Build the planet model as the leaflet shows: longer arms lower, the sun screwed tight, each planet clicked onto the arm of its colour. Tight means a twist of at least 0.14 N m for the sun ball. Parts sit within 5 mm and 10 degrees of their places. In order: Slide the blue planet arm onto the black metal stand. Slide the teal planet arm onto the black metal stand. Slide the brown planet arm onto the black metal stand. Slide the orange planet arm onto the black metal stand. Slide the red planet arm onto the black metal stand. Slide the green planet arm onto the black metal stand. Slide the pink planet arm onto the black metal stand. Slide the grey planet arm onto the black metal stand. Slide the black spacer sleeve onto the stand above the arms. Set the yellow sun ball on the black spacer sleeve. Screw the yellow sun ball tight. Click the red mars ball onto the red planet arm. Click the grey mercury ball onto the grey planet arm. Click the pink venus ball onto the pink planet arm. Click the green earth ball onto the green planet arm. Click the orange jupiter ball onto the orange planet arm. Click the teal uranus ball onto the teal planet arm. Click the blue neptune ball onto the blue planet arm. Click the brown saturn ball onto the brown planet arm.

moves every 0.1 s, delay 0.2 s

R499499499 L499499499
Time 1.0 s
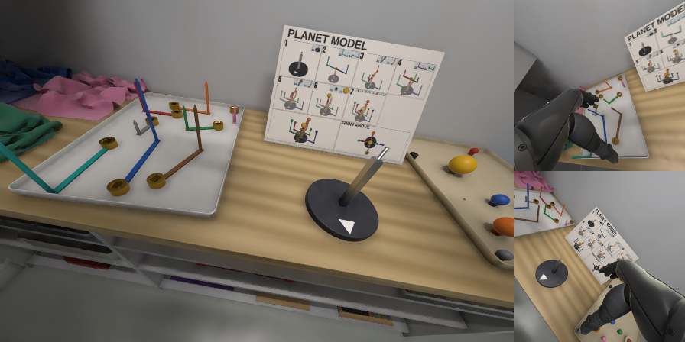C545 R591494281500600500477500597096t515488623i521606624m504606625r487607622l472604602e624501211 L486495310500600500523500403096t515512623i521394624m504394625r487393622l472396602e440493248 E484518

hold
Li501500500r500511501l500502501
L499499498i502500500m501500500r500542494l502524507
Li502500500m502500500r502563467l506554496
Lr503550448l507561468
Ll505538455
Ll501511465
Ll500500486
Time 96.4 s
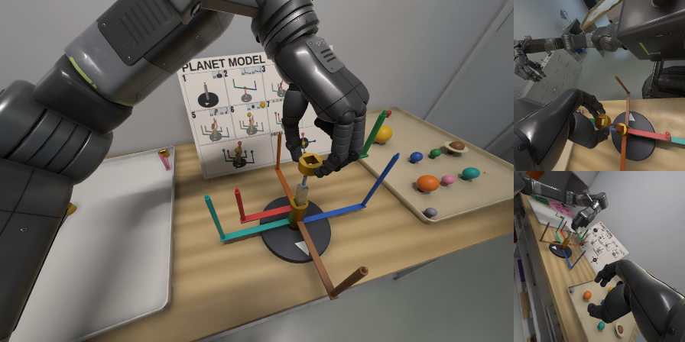C545 R621528277475595519423469555042t515518624i524575625m506575625r490540566l479539560e633535199 L518542295501600500426501567024t516473624i524434625m506434625r490457556l478458551e436528293 E506523

L498512499
L497517500499500499500
L498516500e495509502
L498514499
L499511498t502475492m500511496
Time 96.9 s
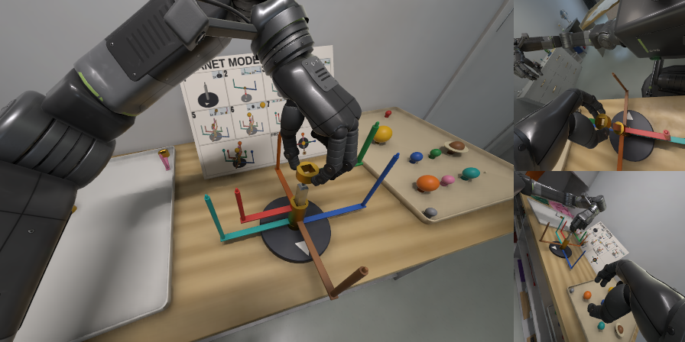C545 R621528277475595519423468555042t515518624i524575625m506575625r490540566l479539560e633535199 L517547295502600499426502567024t516473624i524434625m506434625r490457556l478458551e435531293 E506523

L499510499
L499510499
L499513499
L499518499
L499520499
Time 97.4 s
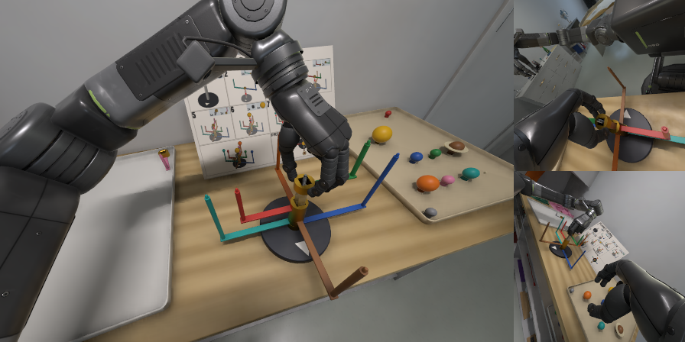C545 R621528277475595519423469555042t515518624i524575625m506575625r490540566l479539560e633535199 L517553295502600499426502567024t516473624i524434625m507434625r490457556l478458551e433534294 E506523

L499518499
L499513499
L499509499
hold
hold
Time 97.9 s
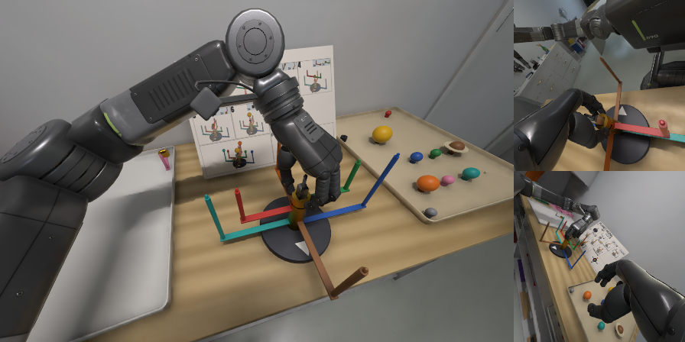C545 R621528277475595519423469555042t515518624i524575625m506575625r490540566l479539560e633535199 L517562295502600499426502567024t516473624i524434625m507434625r490457556l478458551e431540295 E506523

hold
Lt501476492i498513496m499511495
hold
L499500499t501487497i499507499m500506498
Lt501500500i501500500m501500500e501497500
Lt500501500i500499500m500499500
Lt500501500i500498500m500498500
L499499500500500500500t500501500i499498500m500498500
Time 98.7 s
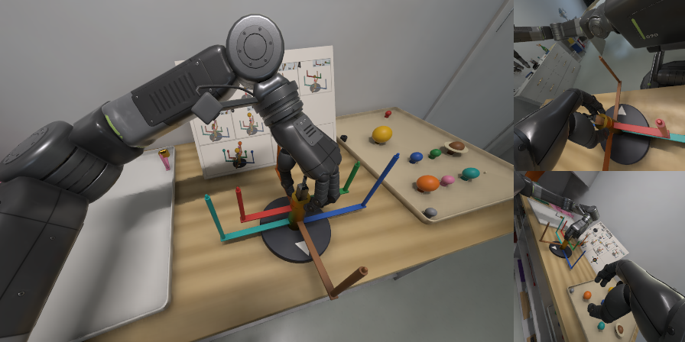C545 R621528277475595519423469555042t515518624i524575625m506575625r490540566l479539560e633535199 L517563295502600499426502567025t515474624i524433626m506433625r490457556l478458551e431540295 E506523

Lt500502500i500497500m500497500
L499499499t500508500i500493500m500493500r500502504l500501503
Lt500507500i500494500m500494500
Lt500504500r500502507l501502506
Ll500501503
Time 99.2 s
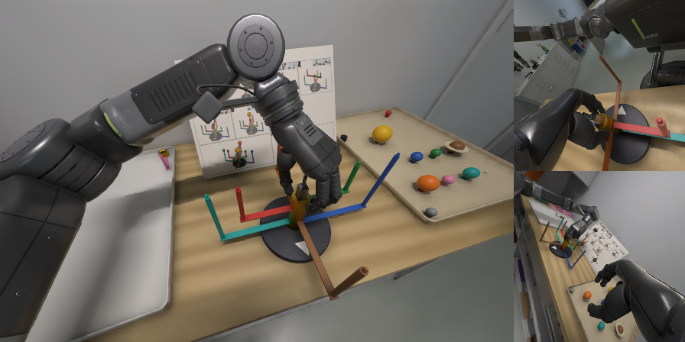C545 R621528277475595519423469555042t515518624i524575625m506575625r490540566l479539560e633535199 L517563295502600499426502567034t515478625i524428626m506428625r490458556l478458551e430540295 E506523

L499494499r500500504l500500503
L499486499r500500502l500500502
L499472499r500500502
L499458499r500500502
L499450499l501500501e514471495
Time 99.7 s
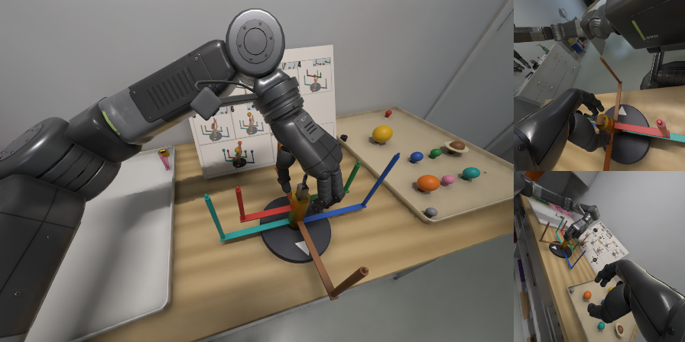C545 R621528277475595519423469555042t515518624i524575625m506575625r490540566l479539560e633535199 L517561295502600499426502567042t515482625i524425626m507425625r490459564l478460557e431539295 E506523

L499447499e515467493
L499455498501500501500
L499467498l500501501
L499479499
hold
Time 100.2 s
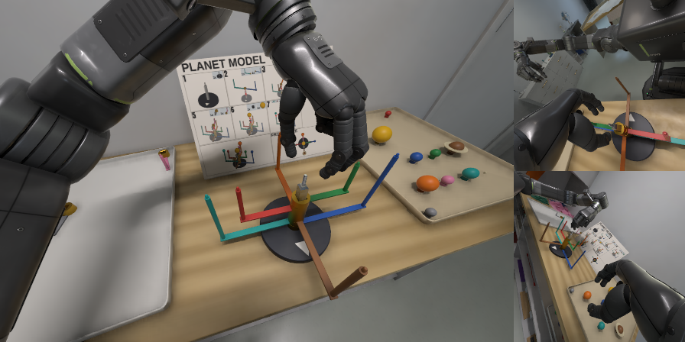C545 R621528277475595519423469555042t515518624i524575625m506575625r490540566l479539560e633535199 L517539295501600499426501567042t515482625i524425626m507425625r490459566l479460559e436526292 E506523

hold
hold
hold
Lt515494500i501490500m500495501r500501501
L499499499t541473492i502468495m500479503r500502514l501502505
Lt551452477i502447483m499453498r497477547l497493528
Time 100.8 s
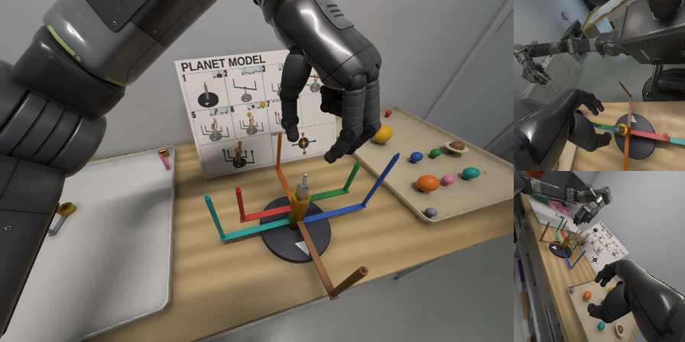C545 R621528277475595519423469555042t515518624i524575625m506575625r490540566l479539560e633535199 L517534295501600500426501567042t515482625i524425626m507425625r490459566l478461559e438523291 E506523

Lt535437461i501449476m498440485r493425548l488457544
Lt503439456i501465477m498453480r493396512l477425524
Lt486460471i500485487l484426496
Lt491486490i500496496m499490491r500475487l495462487
Lt499502503i496510510m499501501r500499498l501489491
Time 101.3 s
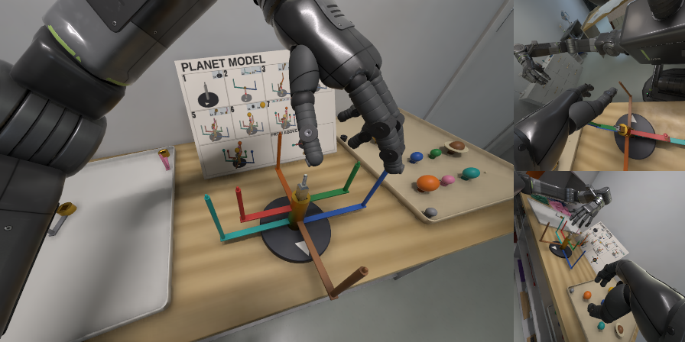C545 R621528277475595519423469555042t515518624i524575625m506575625r490540566l479539560e633535199 L517534295501600500426501567038t573415587i526362603m505361615r483391620l463422605e438523291 E506523

Lt498515511i491539526m499537517r501521512l501504503
Lt487527513i491571528m500586505r504568510l507539514
Lt474538507i495576514m502592468r506592477l515572496
Lt466542496i499550502m503559450r506570453l516568467
Lt476530492i500520497m502519463r503528455l505537457
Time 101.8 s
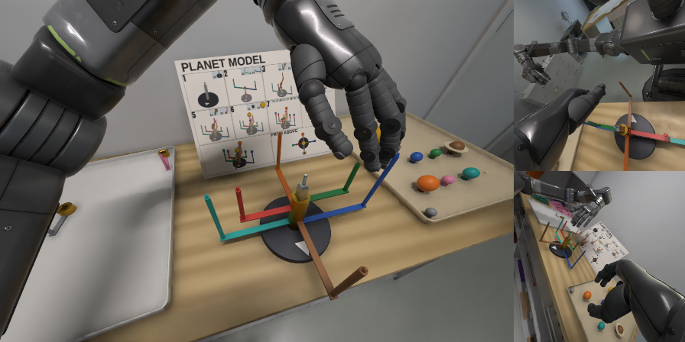C545 R621528277475595519423469555042t515518624i524575625m506575625r490540566l479539560e633535199 L517534295501600500426501567001t556413587i518396625m503397625r484390617l461394598e438523291 E506523

Lt486516495i500504499r501504479l505509475
Lt494505496i501504499r500500492l503500494
L498499500t497502498i501504499l501499497
L493499503500495500500r500500499l501499497
L486499508500490500500t499501498
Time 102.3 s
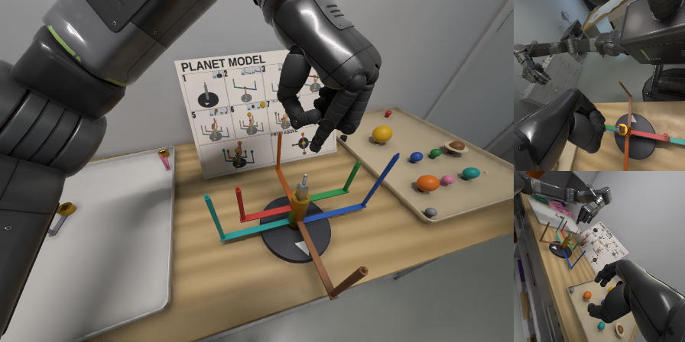C545 R621528277475595519423469555042t515518624i524575625m506575625r490540566l479539560e633535199 L517534295501600500426501567000t523455583i517449626m506456575r490460567l477462563e438523291 E506523

L475499514499481500500
L467500520499474500500e459500493
L460500525499469500500
L457499526500467500500
L456500528500466500500
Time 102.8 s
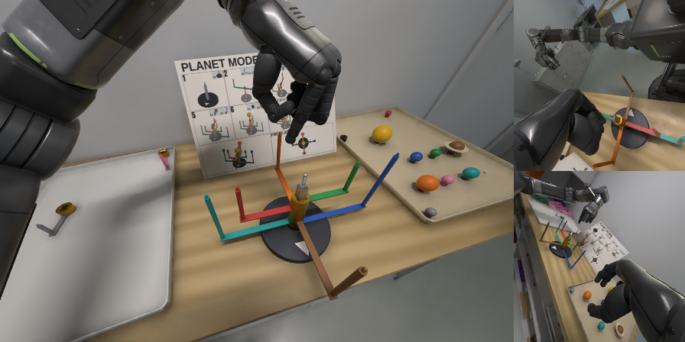C545 R621528277474595519423468555042t515518624i524575625m506575625r490540566l479539560e633535199 L509534301500600499412501548000t521456580i518452625m506456575r490460566l478461560e427524290 E506523

L457499527499466500500e460500483
L456499528499465500500e463497480
L456499527499465500500e467497480
L456499528500466500500e471500481
L456499528500466500500e476497482
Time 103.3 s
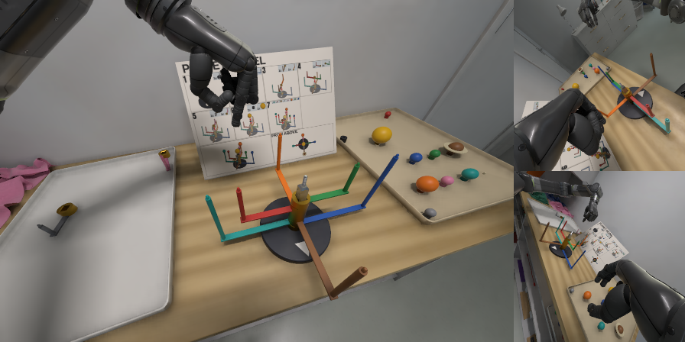C545 R622529277475595519423469555042t515518624i524575625m506575625r490540566l479539560e633536199 L488535315501600498400501490000t521456580i518452625m506456575r490460566l478461560e405524282 E506523

L456499527499466500500
L457499526499466500500
L456500527500465500500
L456500528500465500500
L456499528500465500500
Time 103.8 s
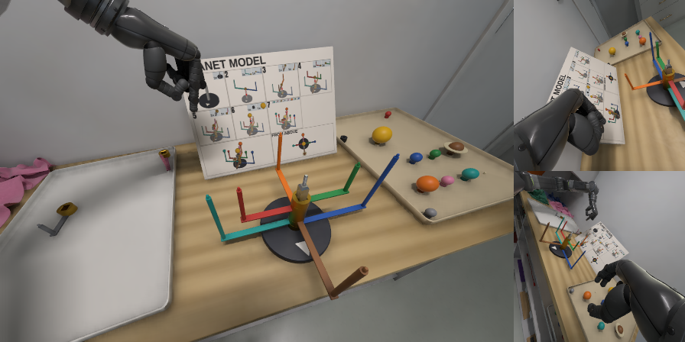C545 R622529277475595519423468555042t515518624i524575625m506575625r490540566l479539560e633536200 L467535330503600497423501436000t521456580i518452625m506456575r490460566l478461560e393523273 E506523

L456499528500465499500e496494493
L456499527500465499500e498493494
L456500527500465500500e501494497
L457501527500466500500e505495502
L457503527500466500500e507495504
